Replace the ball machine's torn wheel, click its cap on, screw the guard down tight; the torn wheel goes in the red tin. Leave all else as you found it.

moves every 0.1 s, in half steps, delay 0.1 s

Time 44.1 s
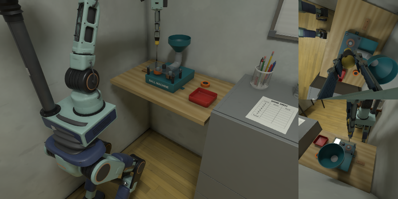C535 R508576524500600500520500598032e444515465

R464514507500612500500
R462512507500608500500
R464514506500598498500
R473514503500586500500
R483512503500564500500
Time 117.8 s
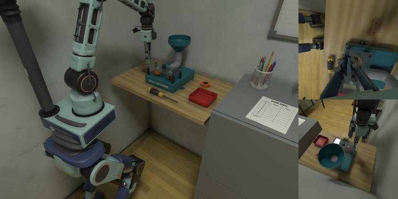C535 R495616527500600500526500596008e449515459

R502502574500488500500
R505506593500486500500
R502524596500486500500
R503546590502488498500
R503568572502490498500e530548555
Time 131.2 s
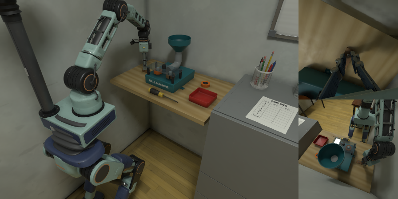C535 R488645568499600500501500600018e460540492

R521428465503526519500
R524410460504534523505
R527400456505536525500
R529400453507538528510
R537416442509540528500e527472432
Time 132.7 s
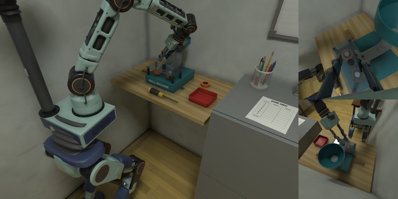C535 R520610518464577553583499556041e472522446

hold
R500500500
hold
R500502500
R497516504
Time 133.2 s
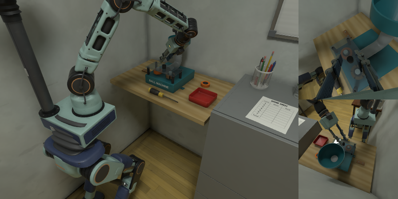C535 R521612517465575556585500552041e473522445

R497528507
R497532507
R497532504
R500528502
R500522500
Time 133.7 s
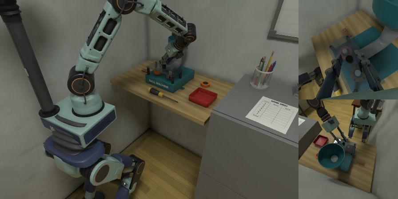C535 R520618518465575556585500553041e475524446

R500512500
R500504500
hold
R500500500500498500460
hold
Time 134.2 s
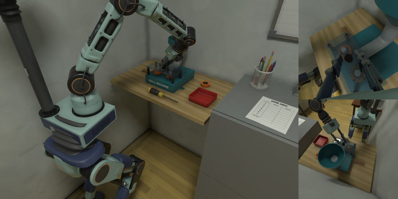C535 R520622518465575556585500553041e476525446

hold
hold
hold
hold
hold
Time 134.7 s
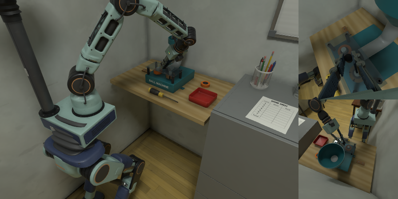C535 R520622518465575556585500553023e477525446

hold
R500490500
R500480500
R500472500
R496470499
R474476499
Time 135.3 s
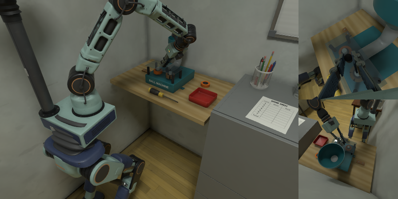C535 R520618518465575556585500553023e475524446

R447482500
R414486500
R394488498500500500500
R385492497
R383496496
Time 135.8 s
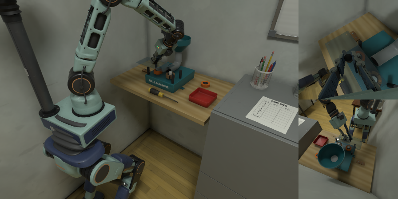C535 R503613518465575556585500553023e461516443

R384510499
R390528500
R421560499
R454590497
R484606499
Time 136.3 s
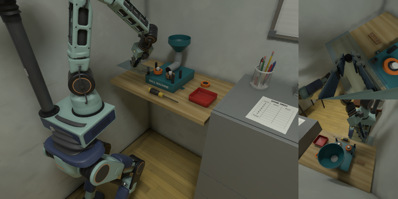C535 R474620518466575556585500553023e444510440

R500606498e591532523
R506588499
R506568499
R502548498
R500532498
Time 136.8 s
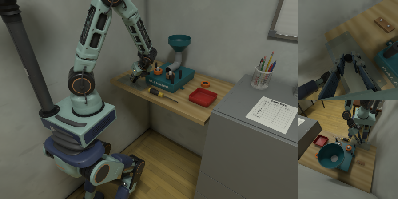C535 R473645518464575556585501553023e465518446

R500514498
hold
hold
R500502500500500500519
hold
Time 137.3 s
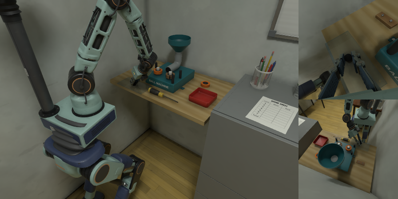C535 R473649518465575556585500553023e468520447

hold
hold
hold
hold
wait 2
R502486498
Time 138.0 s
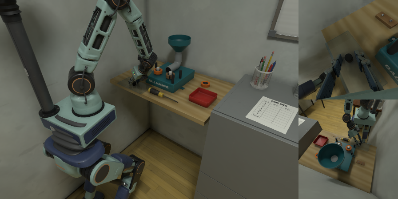C535 R473649517465575556585500553042e468520447

R503470496
R503462494
R507462495500502500500
R525462495500510500500
R546456492502522500497
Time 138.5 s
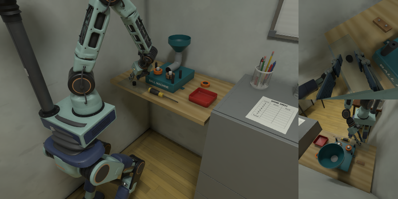C535 R475641516466575557586500552042e462516445

R573446489502532500500
R594438489502540500500
R606438487502542500500
R608444486502542500500
R615448483502542500500
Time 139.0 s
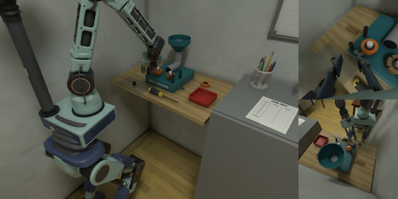C535 R498626513486574566598500521039e452512440

R611454484504542501497
R602468487504540499500
R590484488502538498500
R563506491500532498500
R536522494500522498500
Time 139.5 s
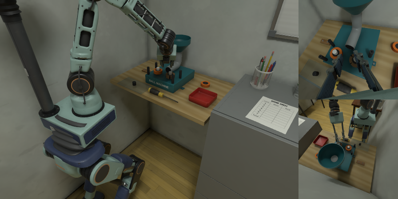C535 R525617509510573568599500484036e452512438

R513520498500512500500
hold
hold
R498500500500500498500
hold
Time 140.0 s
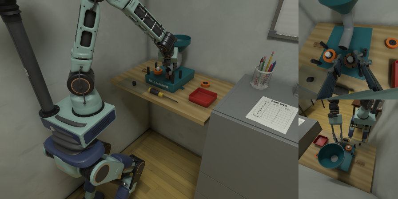C535 R528620509516572567597500477036e454513439

hold
R503516505
R504534509
R502538509
R500528502
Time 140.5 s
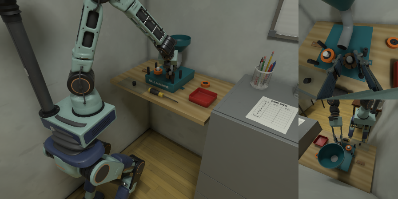C535 R528625510516572567597500477036e457514439

R500514500
hold
R500500500
R500500500500500500464
R500500500
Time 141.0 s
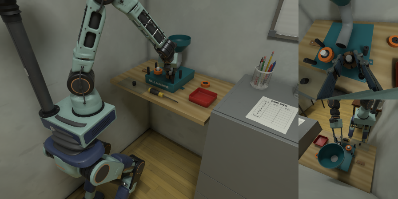C535 R528627510516572567597500477036e459515440

hold
hold
hold
hold
hold
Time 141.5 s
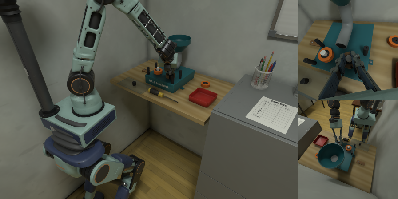C535 R528628510516572567597500477019e460515440

hold
R500490500
R500480500
R500470500
R498466500
R500478500
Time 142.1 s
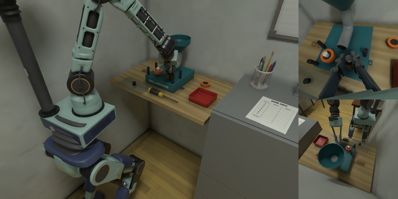C535 R528623510516572567597500477019e457514440

R500480498
R500488498
hold
hold
hold
R506486481
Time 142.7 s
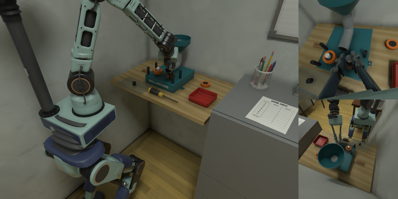C535 R528620510516572567597500477019e454513439

R512474457
R519470430
R527480411
R528508406
R524540413
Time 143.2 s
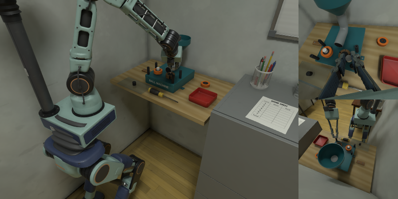C535 R532615496516572567597500477019e452512436

R518574436e561522479
R511596461
R506604479500500500500
R502600488
R501580492
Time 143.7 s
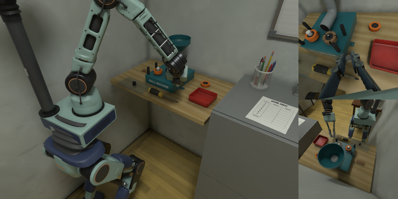C535 R537634481515572568597500477019e468518431

R501562496
R500542498
R500528498
R498514500
hold
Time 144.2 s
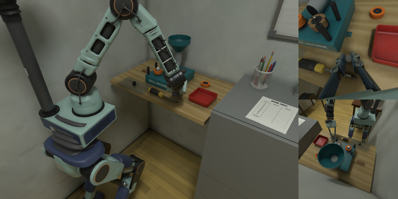C535 R537650480516572568597500477019e479525429

hold
R500500500500500500500
hold
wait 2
R500500500500500500517
hold
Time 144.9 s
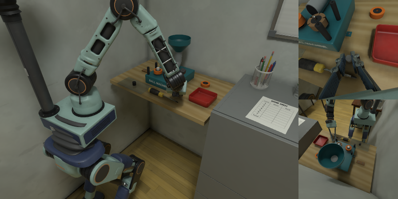C535 R537650480516572568597500477019e479525429

hold
hold
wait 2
R500492498
R498482498498500502500
R497476495
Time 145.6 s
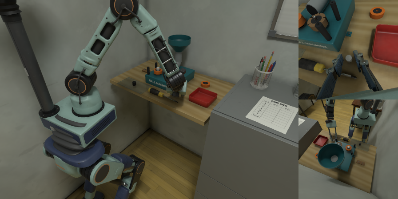C535 R537649480516572568597500477036e479525429

R499470496500500500503
R500460500500498500500
R499448506500496500506
R495428515500494500500
R494410521500492500509
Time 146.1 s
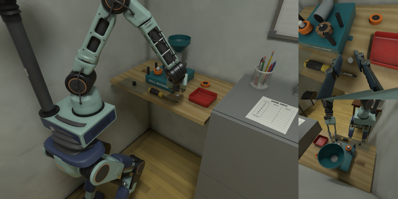C535 R537640480515572567598500478043e472520431

R489410539500490500500
R483424558500490502515
R479456581500490502500
R474486593500490500509
R477508587500492500500
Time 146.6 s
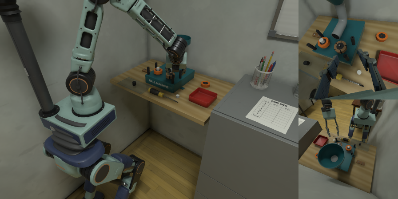C535 R533619492509573568599501487063e458514435

R481518568500494500500
R488524543502494500500
R494524523
R498514510500498498500
hold
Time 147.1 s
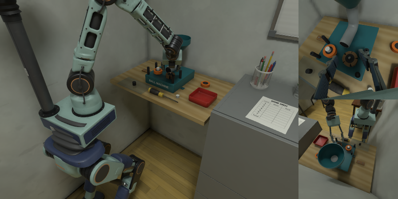C535 R529624509505573568600501492067e462516440

R498500500500500500500
hold
R500504500
R502518502
R503532507502500500500
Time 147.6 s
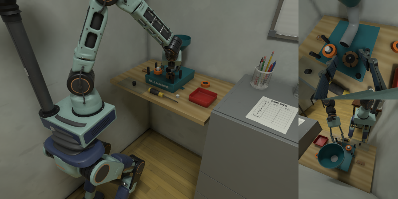C535 R528625509505573568600500493067e462516440

R503536507
R502530502
R500516500
hold
R500500500
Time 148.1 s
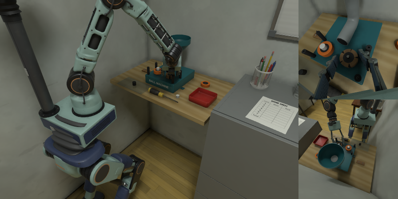C535 R529632510504572569600501493067e468519441

R500500500500502500460
R500500500500502500460
R500500500500500500460
R500500500500498500460
R500500500500500500490
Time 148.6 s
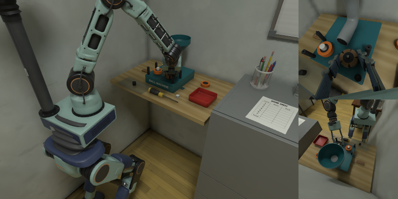C535 R529632510505572569600501492055e468518441

R500500500500500500490
R500500500500500500490
hold
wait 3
R500490500
R500476500
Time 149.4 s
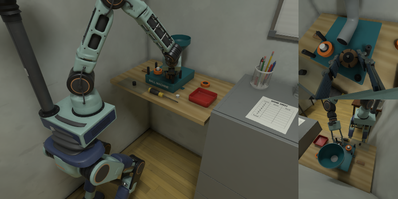C535 R529632510505572569600501492054e468518441

R500466500
R500462500
R500460500
R502462498
R516464489500506500500
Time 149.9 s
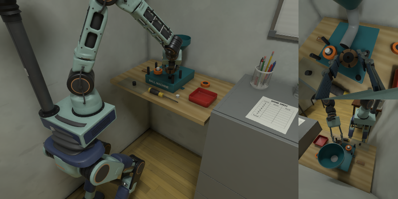C535 R529622510505572569600501492054e462516440

R535466476500512500500
R559472458500516498500
R575480445500520500500
R587490437500520500500
R589498435500520498500
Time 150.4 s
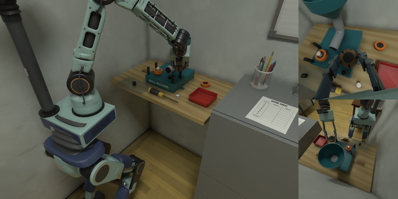C535 R542615500514573567598501479054e461515438

R589514435500520498500e546520482
R585528439500518498500
R577550445500514498500
R565568455500510500500
R549572466500508500500
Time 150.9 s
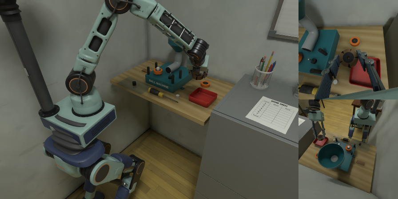C535 R565623484524572565594501465054e474522434

R536566472
R521552484498504498500
R510538492
R503520496
hold
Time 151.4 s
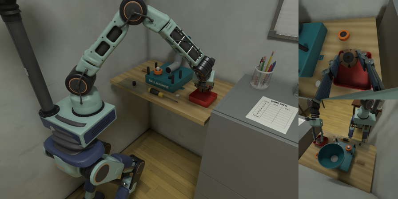C535 R572638479526572564592500462054e486530432

hold
hold
hold
R487508481500506500500
R478518463500512500500
R481534470502510500500
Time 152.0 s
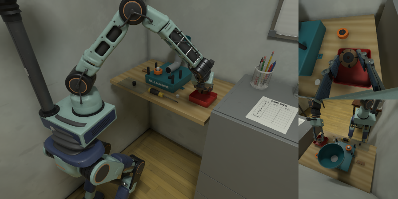C535 R571639476528573563591500459054e485530432

R492550486
R498550498
R498534498
R498516500
R500506500498500500500
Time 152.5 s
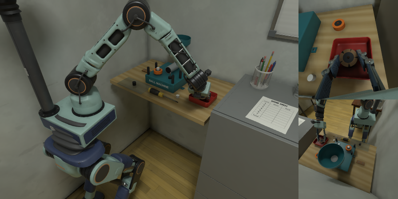C535 R569649473530572563590501456054e489533428

hold
hold
R500500500500500500500
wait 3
R500500500500500500510
R500500500500500500508
hold
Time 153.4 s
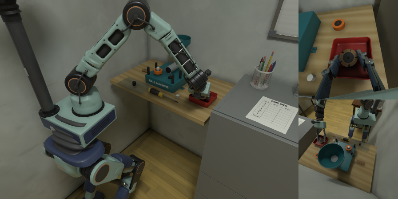C535 R569649473530572562590500456056e489533428

hold
hold
hold
R500484500
R500464500
R500452500
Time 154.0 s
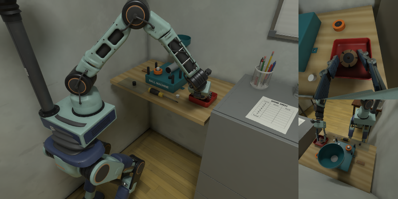C535 R569647473530572562590500456063e488533428

R501454504
R508466522
R518476546500500498503
R529482575502498498500
R535486594504498499500
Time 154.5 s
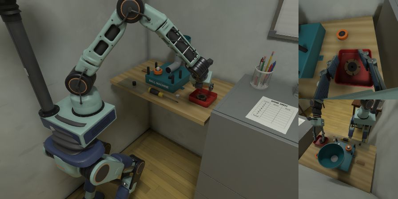C535 R572637480531572563590500456066e484529432

R540496603502498498500
R538506599503498496500
R534516588505498497500
R527522572
R519524548503500496503
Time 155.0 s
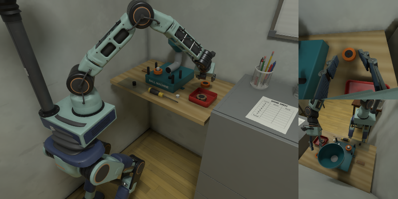C535 R581638505529570565591500459066e491536443

R511524527
R504516509
hold
R498500498500500500503
R500500498500500500503
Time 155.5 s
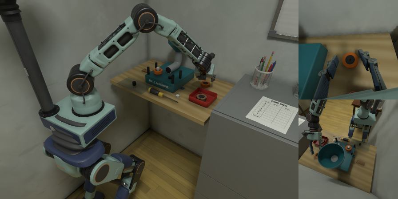C535 R583642511530569566591500459066e494541445

hold
hold
hold
R501520504
R503538507502500500500
R503542505
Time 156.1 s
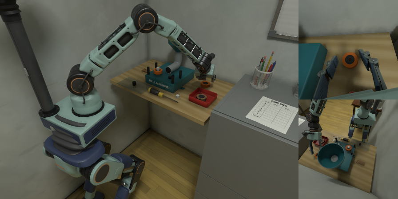C535 R583643511530569566591499459069e495542445

R502530500
R500516500
hold
hold
R498500500500500500460
